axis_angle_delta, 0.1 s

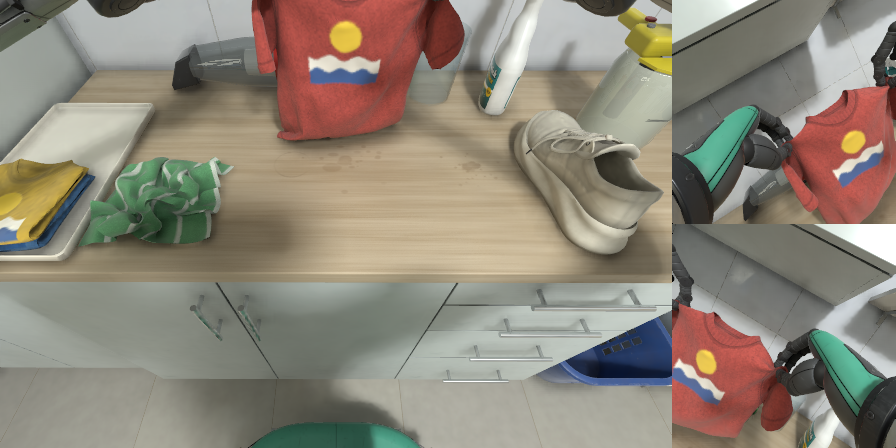R 625 -132 1147, 58 31 -75, 75 16 65, 0, tips 15 42 122, 24 55 124, 6 54 124, -10 43 56, -22 42 51. L 621 91 1147, 58 -31 -75, -75 16 -64, 0, tips 17 -45 122, 24 -57 125, 6 -54 124, -10 -43 56, -22 -42 51. Base. Head 0 46. Camera 131 0 1293, 60 0 -80, 0 -100 0

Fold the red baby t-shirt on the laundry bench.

right position: 0.9 0.0 1.6; rotation: 0.01 -0.66 0.75 4.1; thumb: 0.2 1.3 -0.6; index: -0.2 -0.7 -0.3; middle: 0.0 -0.5 -0.2; ring: 0.0 0.0 0.0; little: 0.0 0.0 0.0
left position: 0.9 0.0 1.6; rotation: -0.01 -0.67 -0.74 4.1; gripper: 0.1; thumb: 0.0 -1.2 -0.5; index: -0.2 0.9 -0.3; middle: 0.0 0.7 -0.4; ring: 0.0 0.0 0.0; little: 0.1 0.1 0.0
base: 0.0 0.0 0.0
